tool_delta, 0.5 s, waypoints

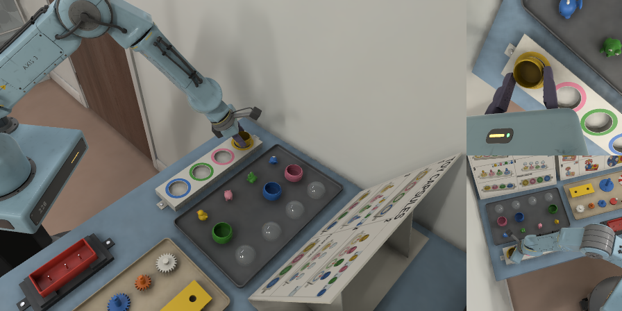R 19 694 737, 50 86 3, 7 0 -100, 48. Base. Camera 742, -1 71 70, 100 1 0

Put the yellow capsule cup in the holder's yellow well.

R495500508500500500515 B500500500
